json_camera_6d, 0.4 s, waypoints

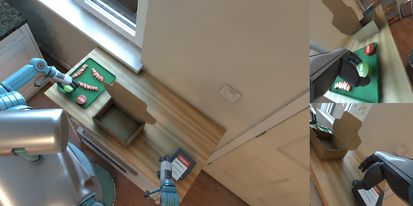R 26 303 1169, -21 9 97, 23 -96 14, 40, tips 15 19 124, 21 74 125, 4 74 125. L -485 -84 1388, -5 42 91, -100 -8 -1, 41, tips 15 -19 124, 21 -76 125, 4 -75 125. Base. Camera 1318, 13 -41 -90
{"right": {"position": [0.026, 0.303, 1.169], "rotation": [-0.950, -0.256, -0.181, 0.233, -0.963, 0.140], "gripper": 0.040, "thumb": [0.015, 0.019, 0.124], "index": [0.021, 0.074, 0.125], "middle": [0.004, 0.074, 0.125]}, "left": {"position": [-0.485, -0.084, 1.388], "rotation": [-0.071, 0.903, -0.424, -0.996, -0.085, -0.014], "gripper": 0.041, "thumb": [0.015, -0.019, 0.124], "index": [0.021, -0.076, 0.125], "middle": [0.004, -0.075, 0.125]}, "base": [0.000, 0.000, 0.000]}

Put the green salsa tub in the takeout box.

{"right": {"position": [0.026, 0.303, 1.169], "rotation": [-0.949, -0.257, -0.185, 0.234, -0.963, 0.138], "gripper": 0.041, "thumb": [0.015, 0.019, 0.124], "index": [0.021, 0.074, 0.125], "middle": [0.004, 0.074, 0.125]}, "left": {"position": [-0.482, -0.095, 1.364], "rotation": [-0.066, 0.902, -0.427, -0.997, -0.078, -0.010], "gripper": 0.027, "thumb": [0.016, -0.036, 0.121], "index": [0.020, -0.065, 0.123], "middle": [0.004, -0.070, 0.124]}, "base": [0.000, -0.001, 0.000]}
